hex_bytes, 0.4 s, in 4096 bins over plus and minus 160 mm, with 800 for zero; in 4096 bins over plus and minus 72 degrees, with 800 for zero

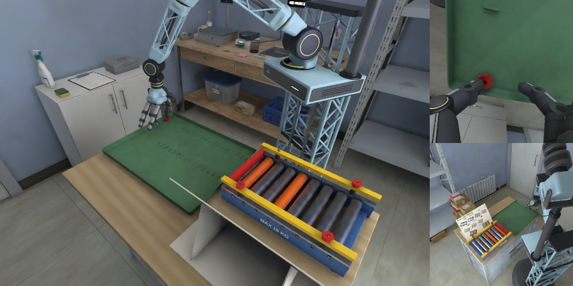R -282 672 1123, 0 100 0, -51 0 -86, 60, tips 0 -43 176, 30 124 157, 0 40 178, -30 124 157. Base. Camera 715, 0 60 80, 100 0 0

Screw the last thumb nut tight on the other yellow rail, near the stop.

80468C6FA7B57FE803B0D80085980380080080080079E802800800800800800800
